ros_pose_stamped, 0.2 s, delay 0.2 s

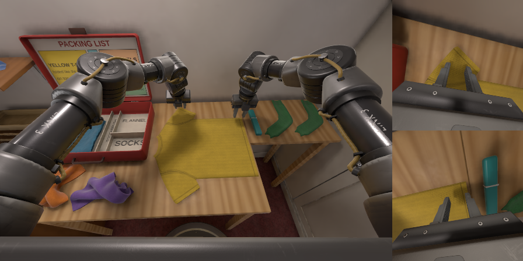R 676 -219 54, 5 1 -100, 4 -100 0, 35. L 721 83 72, 35 2 -94, 4 -100 0, 35. Base. Head 0 52. Camera 125 0 627, 62 0 -79, 0 -100 0
right_pose: {position: {x: 0.6764, y: -0.2193, z: 0.0537}, orientation: {x: -0.999, y: -0.018, z: -0.026, w: 0.002}}
right_gripper: {position: 0.0353}
left_pose: {position: {x: 0.7213, y: 0.0834, z: 0.0722}, orientation: {x: -0.984, y: -0.019, z: -0.179, w: 0.005}}
left_gripper: {position: 0.0345}
base: {forward: 0.0000, left: 0.0000, turn_left: 0.000}
head: {pan: 0.002, tilt: 0.906}

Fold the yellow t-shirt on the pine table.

right_pose: {position: {x: 0.6875, y: -0.2195, z: 0.0386}, orientation: {x: -1.000, y: -0.018, z: -0.021, w: -0.002}}
left_pose: {position: {x: 0.7492, y: 0.0811, z: 0.0423}, orientation: {x: -0.982, y: -0.019, z: -0.186, w: 0.005}}
base: {forward: 0.0002, left: 0.0000, turn_left: 0.000}
